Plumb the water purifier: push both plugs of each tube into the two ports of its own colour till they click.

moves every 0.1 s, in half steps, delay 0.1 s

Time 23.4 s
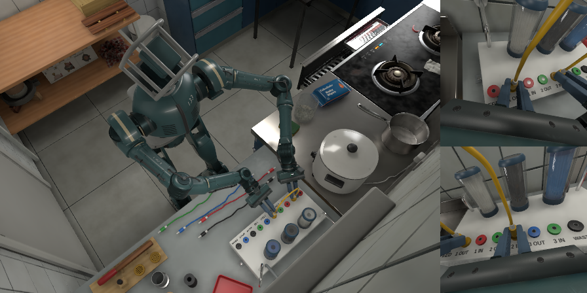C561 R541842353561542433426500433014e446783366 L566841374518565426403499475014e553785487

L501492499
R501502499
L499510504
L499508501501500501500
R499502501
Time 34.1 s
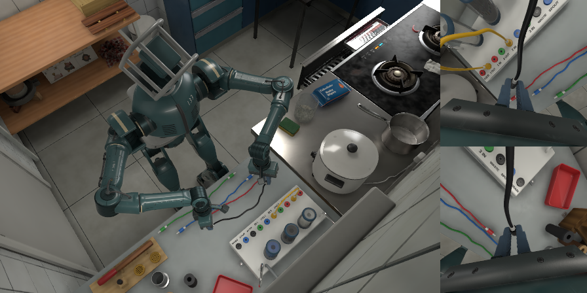C561 R474819336518596477504476403013e390750340 L531814379518596478406524524013e550759461

R514476494504516469500 L473512459469482510500e500512497
R517484494504518469500 L471512457469484510500e501518499
R518496492506518467500 L471512457466484510500e501524499
R519508491504516466500 L471514457466482510500
R518518489504516466500 L473514459469482510500
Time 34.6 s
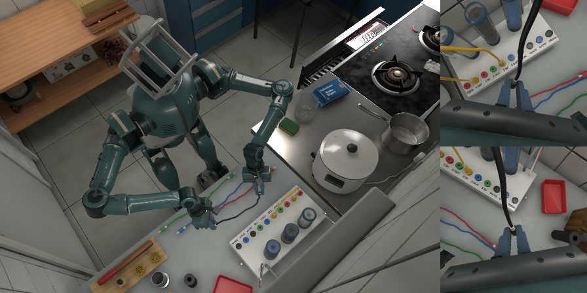C561 R479816334545586476480483403013e381754339 L523817367515586451401517500013e550765460

R519520488504518466500 L473512459469482510500
R519520488504518469500 L474510460469482510500
R522520488504518469500 L474512460469482510500
R521522486503516470500 L475514459471484508500
R523526486503512476500 L483520460476488508500
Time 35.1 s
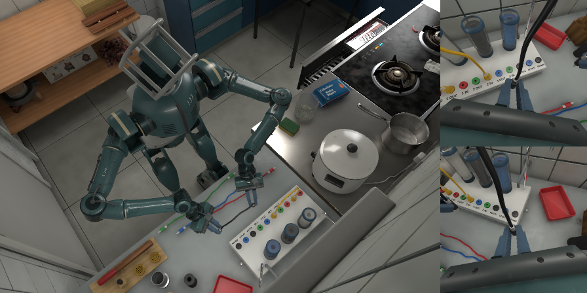C561 R484821331563572470463494407013e377765339 L516820357517572433402506482013e548775456

R528530485503510481500 L490524461483490506500
R533534484502506489500 L501532460490494502500e482526473
R535540483500502494500e535522497 L505538459494498500500e482520473
R533538484 L508540464
R529534486 L508534470
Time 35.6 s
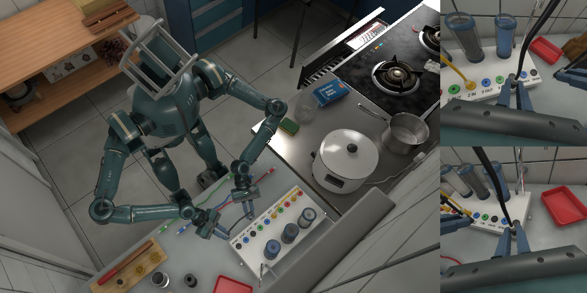C561 R492830326569564467457500410012e384773338 L515829346519565426403500476012e543783449

R519524491 L505524480
R513514495 L504514487
L503506494
hold
hold
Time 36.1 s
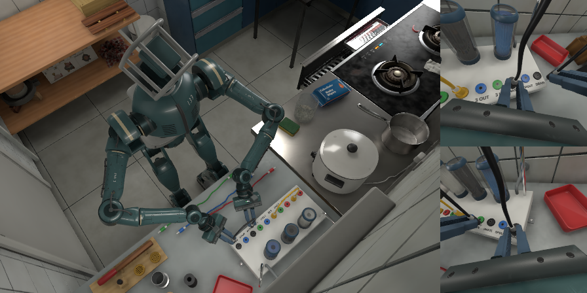C561 R496835324569564467457500410012e387775338 L516833341519565426403500476012e541785447

hold
hold
R503502497 L501500496
R508502494 L502502491
R515504489 L504506484
R519504488500502500500 L503508479
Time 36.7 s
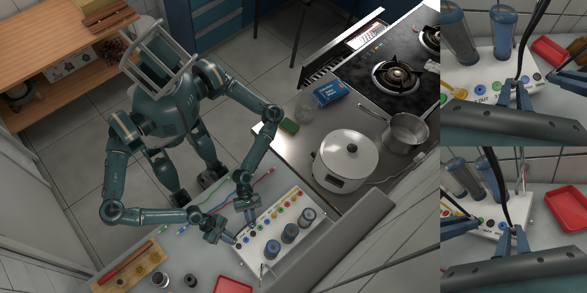C561 R497835323569564467457500410012e389775338 L517834340519565426403500476012e540785446

R516508488 L505510477
R514510491 L503512481
R508514494 L502514489
R503518497 L501516496501498501500
R499520501501500501500 L501520501
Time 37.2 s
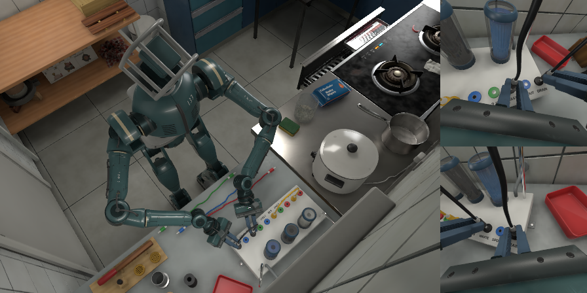C561 R500839321569564466456500410013e392778339 L518837335519565426403500475012e538787443

R496520502502500504500 L500520503501500501500
R496522499 L500520503503500500500
R494520497502502504500 L500520503504500501500
R494516497502502504500
L500514503504500501500
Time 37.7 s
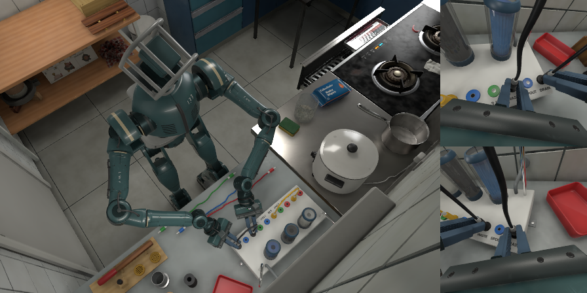C561 R500841321569565467456500410013e393779339 L518840336519565426403500475014e537788443

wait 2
R494522497e508496500 L500520503
R493530499502502507500e510500501 L502530504507500501500
R493538499503502508500 L502536504
R490546499505502510500 L503540506510500501500
R490550499506502511500 L503542506511498502500
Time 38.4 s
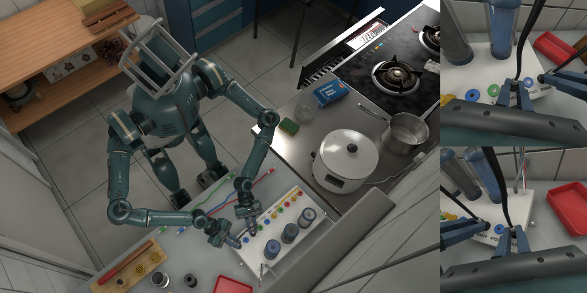C561 R501841321569564466456500410013e394779339 L518841336519565426403500475014e536789443

R489554501 L502548507
R487552499505502513500 L503552508
L503554508514500502500
R487554499
R487554499508502512500
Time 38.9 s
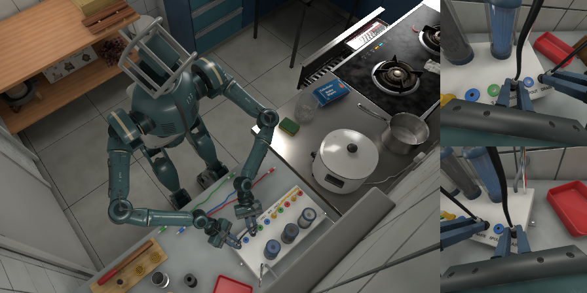C561 R501842321568564466456499410014e394780339 L518841336519565426403500475014e536790443

hold
hold
R490534499505502510500 L502534504509498502500e498498496
R493516499503500506500 L501516501504500501500
R494504497503500503500 L501502499503500500500
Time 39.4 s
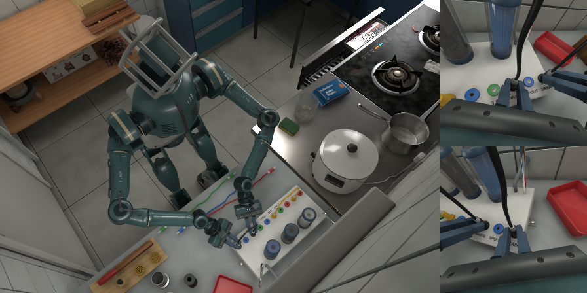C561 R501843321568565466456499410014e394780339 L518841336519565426403500475014e537789443

R497492497501500499500 L500492497500500500500
R497490497 L500490497
hold
hold
R497492497499502499515 L500492497496500499515
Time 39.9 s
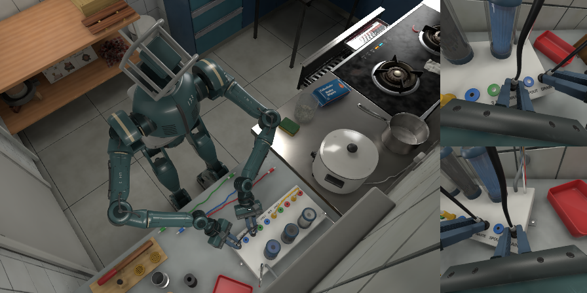C561 R501843321569565467456500410014e393780339 L518841336518566427403500475014e537788443

R497494497
R496496499500500500500 L499502501500500500500
L501508501
hold
R500502500
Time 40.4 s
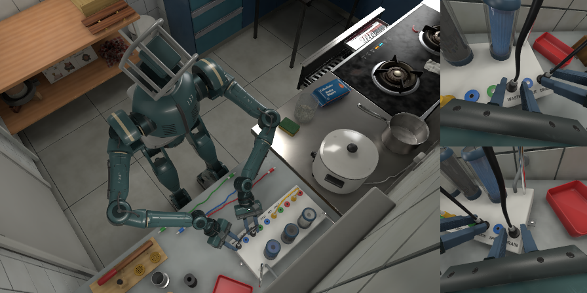C561 R500842321569565467456500410029e393779339 L518841335519565426403500475029e537788443

hold
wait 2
R494496503e499492499 L497494506
R487490505 L496488513
R478480510500500503500 L494478524501500499500
R468472514497498506500 L492472536504502498500
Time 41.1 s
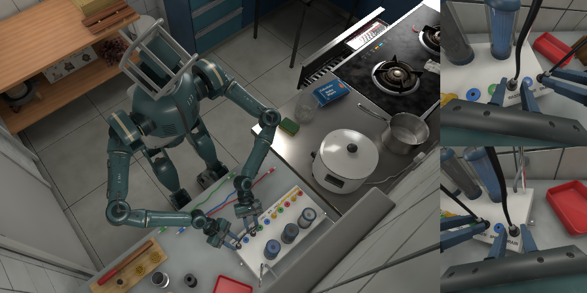C561 R498840322568565467456500410029e390777339 L517839337519565426403500475029e539787445

R463466517498494511500 L492468541511506497500
R463464517497490519500 L494466543520512493500
R462468515497486527500 L495468541527516492500
R462472515497482533500 L498470541529516492500
R465472514496480534500e506436503 L498472541532518491500
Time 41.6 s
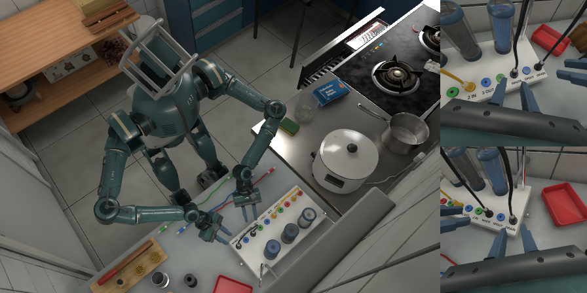C561 R488831326557577472467490406029e385764338 L516829350516577438401510487029e544776448

R467470513496480534500 L501472541534518490500e504446498
R465470512496482534500 L501472541534518490500e501448496
R464472513496482534500 L499474543532518489500
R461476513496482534500 L498478544532520489500
R460482515496482534500 L499484545534518490500
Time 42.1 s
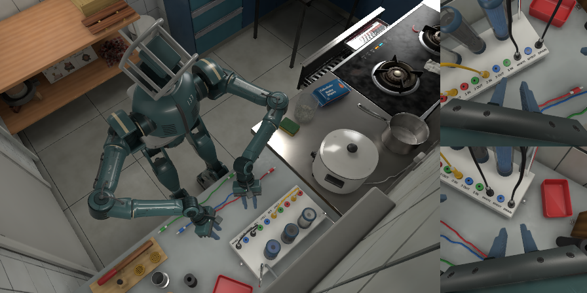C561 R479823330538590476486480403029e387751339 L515823360516589458402520506029e544764447

R457490515496482534500 L501490550534518490500
R452496514496480534500 L501496552534518490500
R451500515494480533500 L500500554532518489500
R450500517494482533500 L500502554531518490500
R450502517496484534500 L501502555532518491500
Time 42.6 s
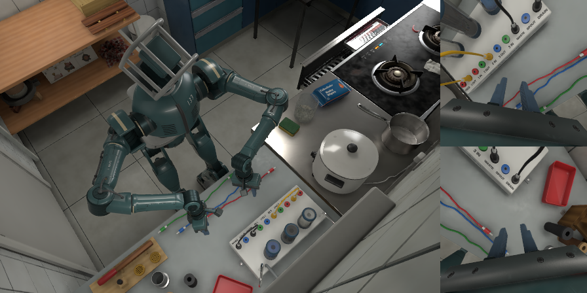C561 R466821334512597477511476404029e388746341 L515821374520597484408524530029e543758446

R452502514496484534500 L503500554534518490500
R452506514496482534500e519482506 L503504554532518489500
R454512512496482534500 L502508551532518489500
R457518512496482534500 L502514548534518490500
R459524512496482534500 L502522542534518490500
